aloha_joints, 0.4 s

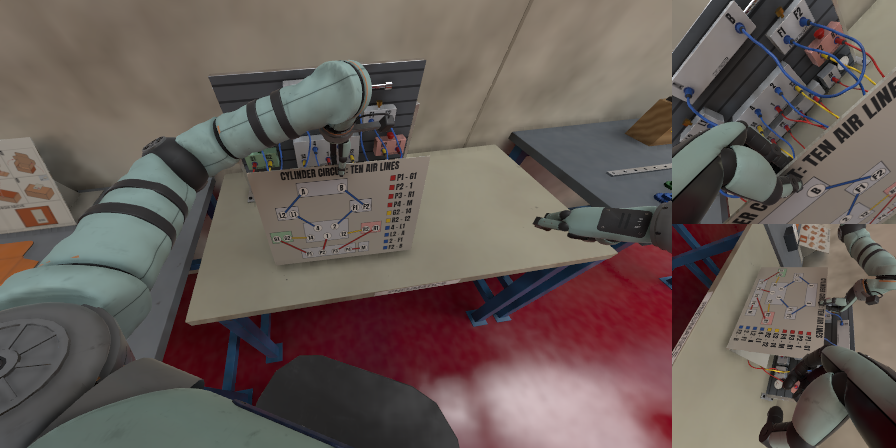R joints 27 50 10 126 109 -106 -16, 446 -268 301, 56 -9 -82, 17 99 1, 13, tips 14 21 91, 14 57 92, 6 36 62. L joints 78 45 -50 100 112 -140 141, 522 141 296, -15 -7 -99, -87 -46 16, 0, tips 13 -32 104, 19 -42 105, 4 -44 105. Torso joints 291. Base. Head 17 46. Camera 111 22 615, 61 20 -77, 28 -96 -2
[1.364, 0.791, -0.867, 1.751, 1.955, -2.445, 2.459, 0.00, 0.013, -0.032, 0.104, 0.019, -0.042, 0.105, 0.004, -0.044, 0.105, 0.477, 0.881, 0.169, 2.204, 1.904, -1.852, -0.277, 0.16, 0.014, 0.021, 0.091, 0.014, 0.057, 0.092, 0.006, 0.036, 0.062, 0.291, 0.000, 0.000, 0.000, 0.289, 0.799]

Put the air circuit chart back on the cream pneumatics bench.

[1.467, 0.851, -1.003, 1.907, 2.064, -2.376, 2.597, 0.00, 0.015, -0.052, 0.096, 0.016, -0.027, 0.099, 0.003, -0.039, 0.102, 0.478, 0.882, 0.169, 2.204, 1.905, -1.852, -0.276, 0.16, 0.014, 0.021, 0.091, 0.014, 0.057, 0.092, 0.006, 0.037, 0.062, 0.290, 0.000, 0.000, 0.000, 0.290, 0.799]
